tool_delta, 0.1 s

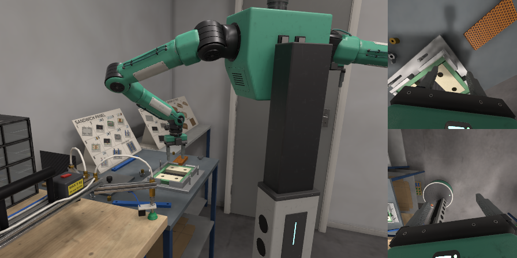R 703 89 1418, 0 100 -1, 100 0 -7, 110. L -84 475 1328, 1 100 -1, 91 0 41, 67. Base. Camera 550, 1 24 97, 100 -2 0

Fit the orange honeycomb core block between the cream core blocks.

R500500500500500500500 L547528499500500532502 B500500500
